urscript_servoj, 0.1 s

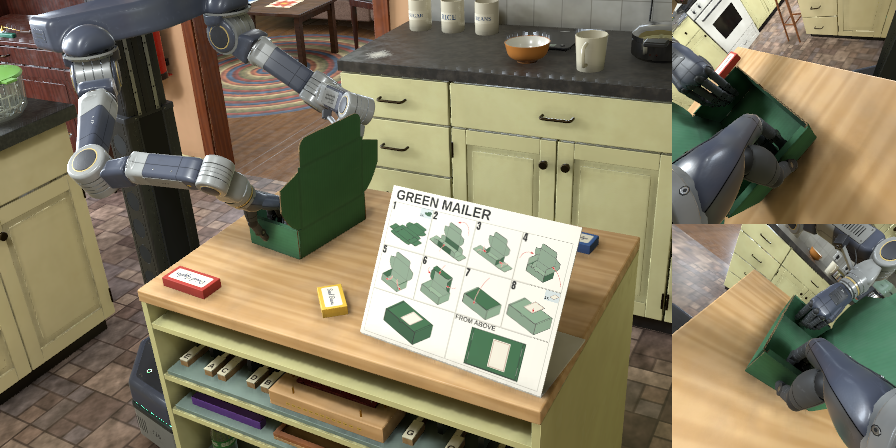R joints 35 65 -71 57 99 -81 -79, 552 -145 42, 0 7 -100, -6 100 7, 4, tips 15 41 122, 20 59 124, 4 60 124, -12 63 120, -27 61 109. L joints 12 62 -53 51 71 -95 -74, 542 77 31, -3 22 -98, 25 95 20, 2, tips 20 -35 124, 21 -54 126, 2 -49 123, -12 -45 119, -28 -48 109. Torso joints 600. Base. Camera 1815 -1148 885, -64 62 -46, 73 68 -9
servoj([0.6028, 1.1336, -1.2392, 0.9945, 1.7195, -1.4130, -1.3740]) # right
rq_move(246) # right
set_thumb([0.015, 0.041, 0.122]) # right
set_index([0.020, 0.059, 0.124]) # right
set_middle([0.004, 0.060, 0.124]) # right
set_ring([-0.012, 0.063, 0.120]) # right
set_little([-0.027, 0.061, 0.109]) # right
servoj([0.2171, 1.0759, -0.9210, 0.8929, 1.2305, -1.6531, -1.2879]) # left
rq_move(250) # left
set_thumb([0.020, -0.035, 0.124]) # left
set_index([0.021, -0.054, 0.126]) # left
set_middle([0.002, -0.049, 0.123]) # left
set_ring([-0.012, -0.045, 0.119]) # left
set_little([-0.028, -0.048, 0.109]) # left
set_torso([0.600])
set_base([0.000, 0.000, 0.0000])

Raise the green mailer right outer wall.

servoj([0.6018, 1.1372, -1.2373, 0.9985, 1.7216, -1.4149, -1.3669]) # right
rq_move(255) # right
set_thumb([0.019, 0.071, 0.105]) # right
set_index([0.020, 0.040, 0.116]) # right
set_middle([0.004, 0.051, 0.121]) # right
set_ring([-0.012, 0.061, 0.120]) # right
set_little([-0.027, 0.060, 0.109]) # right
servoj([0.2139, 1.0671, -0.9339, 0.8817, 1.2159, -1.6468, -1.2888]) # left
rq_move(255) # left
set_thumb([0.022, -0.077, 0.100]) # left
set_index([0.019, -0.029, 0.113]) # left
set_middle([0.004, -0.041, 0.119]) # left
set_ring([-0.012, -0.044, 0.119]) # left
set_little([-0.027, -0.048, 0.109]) # left
set_base([0.000, 0.000, 0.0003])
